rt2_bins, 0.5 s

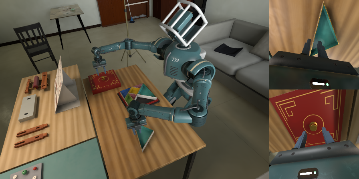R 548 -410 110, 0 1 -100, 100 -1 0, 52. L 498 263 63, -1 -1 -100, -99 14 1, 24. Base. Camera 674 811 858, -25 -73 -63, -92 38 -8

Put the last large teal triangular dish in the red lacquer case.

0 128 128 128 128 128 128 134 127 127 103 128 128 125 199 128 128 128
